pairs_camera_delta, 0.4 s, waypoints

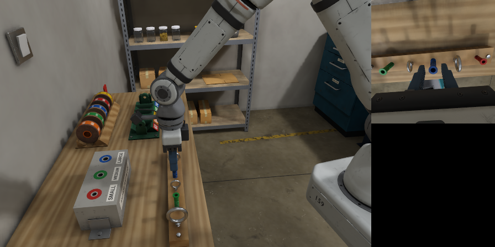R -34 108 714, 3 87 50, -7 -50 86, 33. Base. Camera 535, -4 -86 -50

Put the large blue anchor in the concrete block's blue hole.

position x=+0 y=+0 z=+0 grip=-33 | base forward=+0 left=+0 turn_left=+0.0
